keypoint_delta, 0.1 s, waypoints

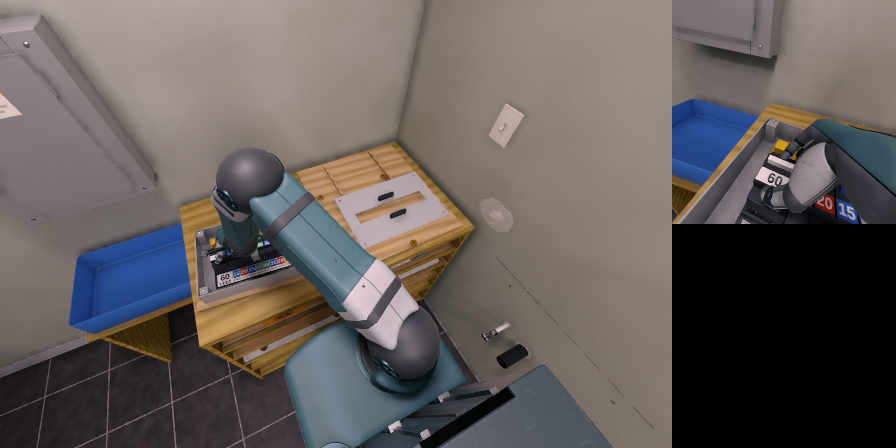R -392 780 450, -47 86 -17, -31 2 95, 27, tips 17 17 124, 16 73 125, 6 45 63. Base. Head -24 54. Camera 870, 0 81 59, 100 0 0

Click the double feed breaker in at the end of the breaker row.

R499501499497500514507500484t499511498i500491499m500499500 B500500500 E500500
